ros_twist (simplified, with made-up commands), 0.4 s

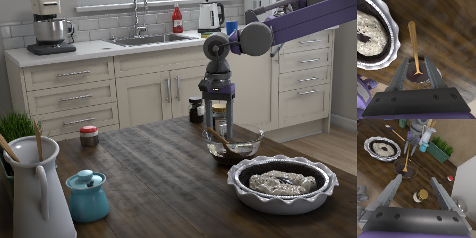R 436 -96 307, 37 77 -52, 92 -22 32, 80. L 504 236 124, 0 -1 -100, 99 -13 0, 44. Camera 245 1386 527, 30 -91 -29, -95 -30 -5

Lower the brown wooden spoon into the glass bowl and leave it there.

right_twist: {linear: {x: 0.000, y: 0.000, z: 0.000}, angular: {x: 0.00, y: 0.00, z: 0.00}}
right_gripper: {position: 0.080}
left_twist: {linear: {x: 0.000, y: -0.002, z: 0.071}, angular: {x: -0.11, y: 0.02, z: 0.00}}
left_gripper: {position: 0.044}
